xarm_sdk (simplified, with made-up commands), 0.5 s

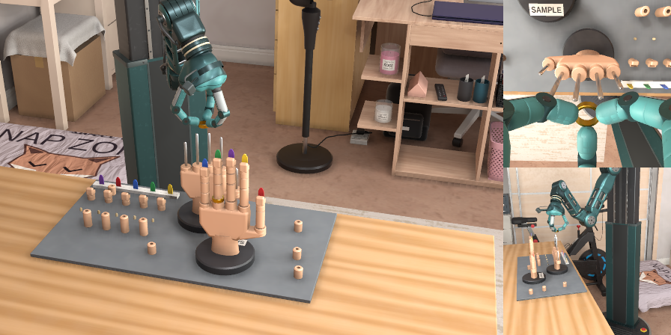R 454 -171 1093, 0 0 -100, -96 -28 0, 18, tips 0 -18 136, 16 9 136, -14 8 136. Base. Camera 1778 -823 1792, -76 44 -48, 50 87 1
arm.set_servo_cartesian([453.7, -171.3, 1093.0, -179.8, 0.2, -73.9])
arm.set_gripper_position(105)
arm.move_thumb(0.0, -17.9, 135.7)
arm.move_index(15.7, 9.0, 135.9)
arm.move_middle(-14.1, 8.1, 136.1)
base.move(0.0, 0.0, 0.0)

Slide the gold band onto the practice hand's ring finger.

arm.set_servo_cartesian([451.3, -186.8, 1095.2, -180.0, 0.0, -74.4])
arm.set_gripper_position(20)
arm.move_thumb(0.0, -15.8, 134.2)
arm.move_index(13.5, 7.5, 134.7)
arm.move_middle(-11.7, 6.5, 134.8)
base.move(-0.1, 0.0, 0.0)
